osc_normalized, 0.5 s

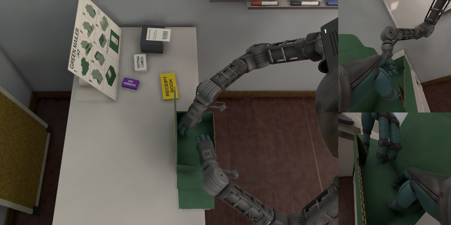R 567 -38 797, 0 1 -100, 71 71 1, 40, tips 15 19 124, 21 74 125, 4 74 125, -12 75 121. L 509 65 848, -2 -43 -90, -24 88 -41, 59, tips 13 -10 124, 21 -84 125, 4 -84 125, -13 -84 122. Base. Camera 662 544 2147, 0 -44 -90, -100 0 0

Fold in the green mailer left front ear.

[0.000, 0.000, 0.000, 0.000, 0.000, 0.000, -0.03, 0.000, 0.000, 0.000, 0.000, -0.001, 0.007, 0.000, 0.000, 0.000, 0.000, 0.000, 0.000, -0.005, -0.005, -0.004, 0.000, 0.000, 0.000, -0.22, 0.007, 0.001, -0.002, 0.000, 0.000, 0.000, 0.000, 0.000, 0.000, 0.000, 0.000, 0.000, 0.000, 0.000, 0.000]
